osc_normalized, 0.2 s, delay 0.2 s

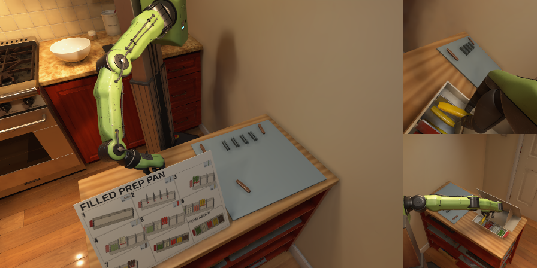R 228 -662 105, 14 -7 -99, 73 69 5, 1, tips 15 34 125, 16 55 126, 6 44 68, -10 41 61. Base. Camera 539 -1119 830, -20 69 -69, 96 27 -1

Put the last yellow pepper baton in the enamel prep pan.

[0.001, 0.008, -0.021, -0.003, -0.019, -0.007, 1.00, 0.000, 0.000, 0.000, 0.000, 0.000, 0.000, 0.000, 0.000, 0.000, 0.000, 0.000, 0.000, 0.000, 0.000, 0.000]
